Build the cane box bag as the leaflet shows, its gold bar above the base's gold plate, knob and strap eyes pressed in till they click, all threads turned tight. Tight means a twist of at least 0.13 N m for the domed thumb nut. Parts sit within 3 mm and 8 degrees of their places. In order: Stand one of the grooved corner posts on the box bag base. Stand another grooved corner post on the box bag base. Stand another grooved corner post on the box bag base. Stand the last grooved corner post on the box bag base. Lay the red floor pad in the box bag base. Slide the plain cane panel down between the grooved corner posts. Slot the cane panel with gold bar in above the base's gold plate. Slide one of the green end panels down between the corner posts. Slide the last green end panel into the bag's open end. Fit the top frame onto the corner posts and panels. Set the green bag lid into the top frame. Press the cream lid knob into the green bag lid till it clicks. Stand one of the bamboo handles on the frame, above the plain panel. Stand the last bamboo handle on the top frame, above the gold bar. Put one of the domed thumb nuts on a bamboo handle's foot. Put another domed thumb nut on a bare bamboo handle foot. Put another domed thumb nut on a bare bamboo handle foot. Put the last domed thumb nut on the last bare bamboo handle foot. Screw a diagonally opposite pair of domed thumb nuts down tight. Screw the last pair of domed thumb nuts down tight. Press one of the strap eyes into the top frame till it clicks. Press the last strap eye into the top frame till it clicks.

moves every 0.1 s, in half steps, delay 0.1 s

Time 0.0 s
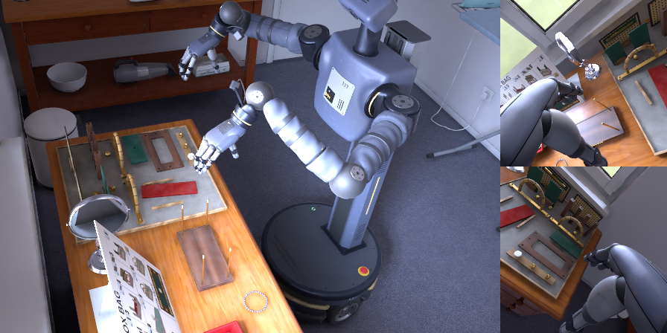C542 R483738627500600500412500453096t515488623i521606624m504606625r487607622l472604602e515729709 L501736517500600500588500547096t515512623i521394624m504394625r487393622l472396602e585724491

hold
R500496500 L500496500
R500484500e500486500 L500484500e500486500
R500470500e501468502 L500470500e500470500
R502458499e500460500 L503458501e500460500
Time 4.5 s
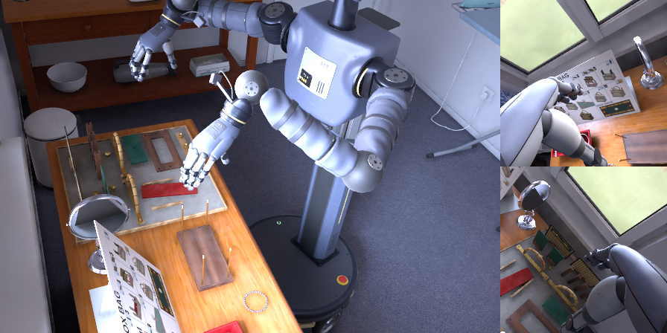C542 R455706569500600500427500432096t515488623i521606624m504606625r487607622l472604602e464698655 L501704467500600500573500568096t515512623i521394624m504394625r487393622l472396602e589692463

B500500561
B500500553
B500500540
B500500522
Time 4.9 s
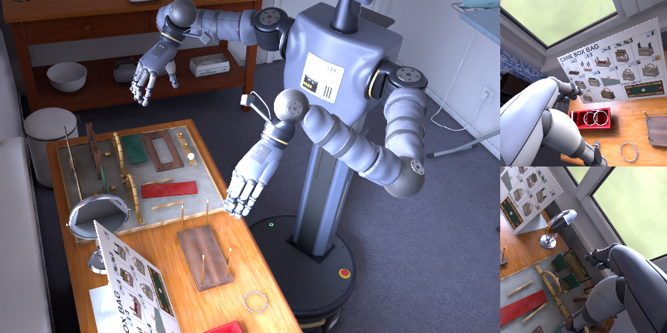C542 R461706546500600500439500421096t515488623i521606624m504606625r487607622l472604602e456698633 L523705453500600500561500579096t515512623i521394624m504394625r487393622l472396602e610692465

R497502503 L494500502
R495502504 L492502501
R497500503
hold
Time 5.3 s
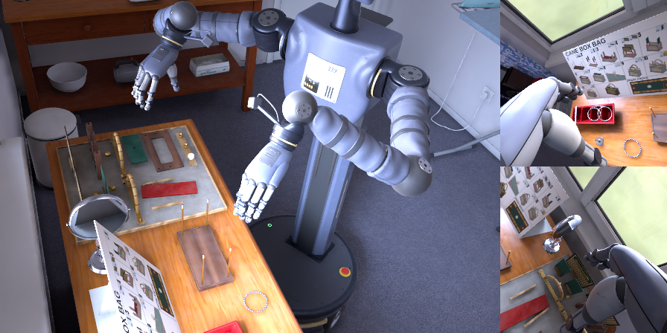C542 R461707545500600500440500420096t515488623i521606624m504606625r487607622l472604602e456698633 L523705452500600500560500580096t515512623i521394624m504394625r488393622l472396602e611693465

hold
hold
hold
hold
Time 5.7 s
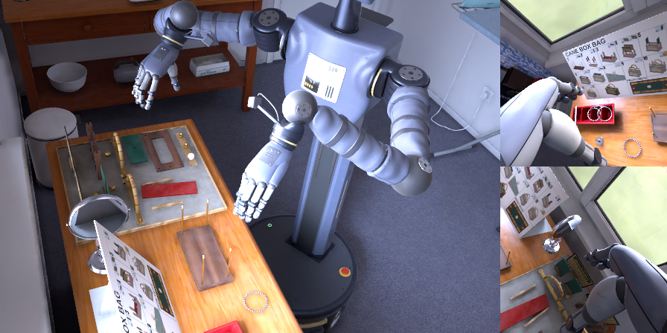C542 R461706545500600500439500420096t515488623i521606624m504606625r487607622l472604602e456698633 L524705452500600500560500580096t515512623i521394624m504394625r487393622l472396602e611692465

hold
hold
Rm500499500
Ri498500500m500485500r500492501l500499501
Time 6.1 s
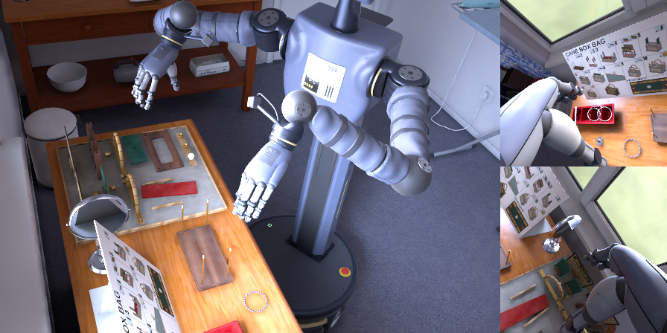C542 R461706545500600500439500420096t515488623i521606624m504606625r487607622l472604602e456698633 L524705453500600500560500580096t515512623i521394624m504394625r487393622l472396602e611692465

Ri496500500m500453485r500462496l502480507
Ri495500500m501446465r502438471l505448498
Rm502461454r502449450l507439471
Ri498500500m502484466r503477453l505462452
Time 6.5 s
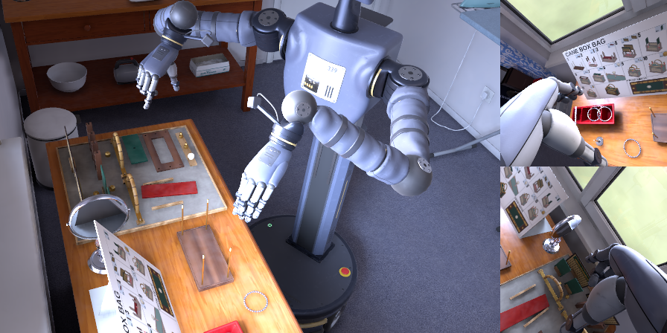C542 R461706545500600500439500420073t515488623i516604624m505548591r489544592l477550598e456698633 L524705452500600500560500580096t515512623i521394624m504394625r487393622l472396602e611692465

Rl502489465
Rl500501484
Rr500500498
R488506503500498500500t500508501i500492501r500500499l500500497 L514506498
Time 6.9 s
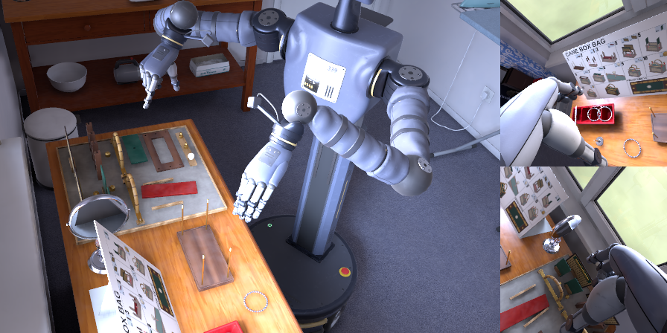C542 R461706545500600500439500420072t515488623i515606624m506543575r490540567l479539561e456698633 L524705452500600500560500580096t515512623i521394624m504394625r487393622l472396602e611692465

R468516507500494500500t500512502i500489502 L539520494500502500500
R449534513500486500500t500513501i500487501 L559532490500504500500
R437554516500474500500t500512500i500487500 L573536488500506500500
R431568516500464500500t500510500i500489500 L578538489
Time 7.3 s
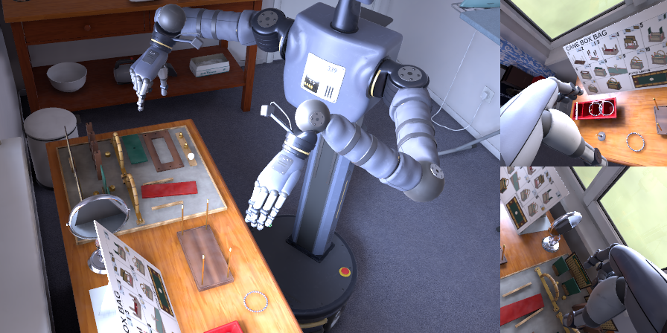C542 R451714548500600501449501414048t515503625i515589626m506543575r490540567l478539560e459697642 L535711450500600500563500578096t515512623i521394624m504394625r487393622l472396602e624697464

R429574517498458501500t500511500i500489500 L578538489500504500500
R426578516498456501500t500511500i500488500 L578540489502506499500
R428578515498452501500t500509500i500490500 L579540486502506499500
R430580515498452501500t500508500 L579540486500504500500
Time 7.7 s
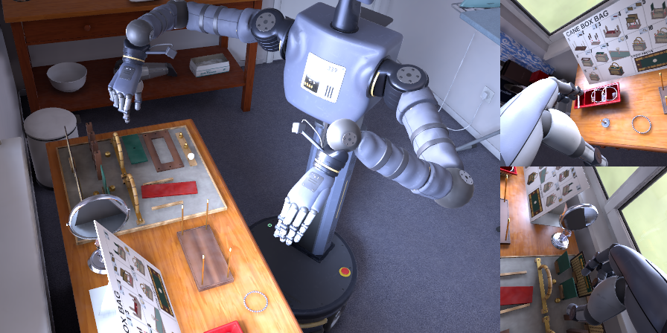C542 R435730551501600500480500402028t515516625i515575626m506543575r490540567l478539560e461697649 L552719448500600500565500576096t515512623i521394624m504394625r487393622l472396602e643702467

R433580516500452500500t500502499i500495499m500500499r500500499 L580540488500504500500e593498530
R435580515501452502500t501513497i502484496m500500497r500500497l501501498 L578540489500504500500e593490534
R435580515499452503500t500501500i500498500m499500500r499500500l501500500 L577540487502506499500
R435582515499456503500t500509499i500494499m500500499r500500499l500500499 L577540487502506499500
